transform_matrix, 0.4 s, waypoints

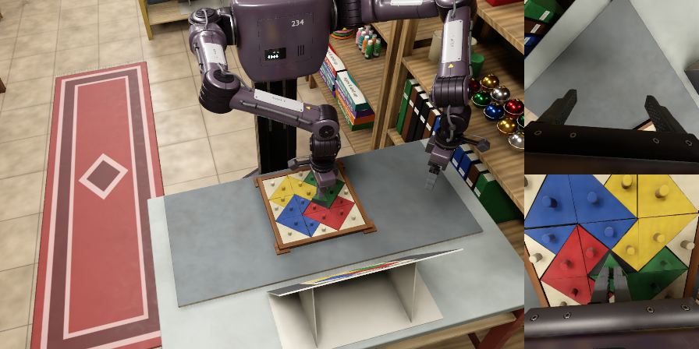R 453 38 54, 0 0 -100, -100 -7 0, 6. L 538 347 160, 0 0 -100, 75 -66 0, 100. Base. Camera 1328 -243 1153, -67 8 -74, 17 98 -5
right matrix: 0.067 -0.998 0.003 0.453 -0.998 -0.067 0.000 0.038 0.001 -0.003 -1.000 0.054; gripper: 0.006
left matrix: 0.662 0.749 -0.004 0.538 0.749 -0.663 -0.001 0.347 -0.004 -0.002 -1.000 0.160; gripper: 0.100
base: 0.000 0.000 0.000

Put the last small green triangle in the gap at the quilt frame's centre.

right matrix: 0.068 -0.998 0.004 0.454 -0.998 -0.068 0.000 0.039 0.001 -0.004 -1.000 0.042
left matrix: 0.662 0.749 -0.003 0.538 0.749 -0.662 -0.002 0.348 -0.004 -0.001 -1.000 0.160
